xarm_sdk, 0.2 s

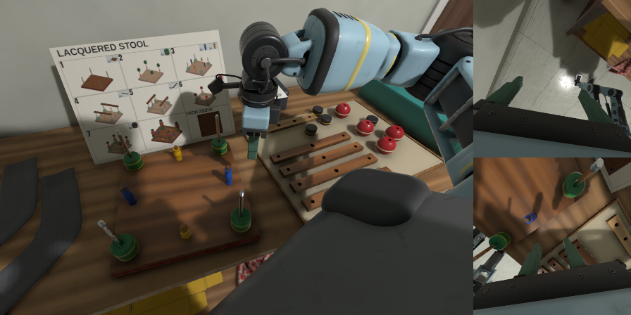R 446 -304 120, 0 1 -100, 70 -72 -1, 44. L 303 547 156, 0 0 -100, 0 -100 0, 110. Base. Head -39 47. Camera 192 -50 463, 53 -43 -73, -63 -78 0
right.set_servo_cartesian([446.3, -304.3, 119.5, -179.7, -0.6, 44.2])
right.set_gripper_position(337)
left.set_servo_cartesian([303.1, 547.4, 156.0, 180.0, 0.0, 0.1])
left.set_gripper_position(850)
base.move(0.0, 0.0, 0.0)
head.move(-38.9, 46.9)

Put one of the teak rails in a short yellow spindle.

right.set_servo_cartesian([438.2, -354.2, 109.5, -179.7, -0.1, 52.2])
left.set_servo_cartesian([303.2, 547.7, 156.0, 180.0, 0.0, 0.1])
base.move(-0.1, -0.1, 0.0)
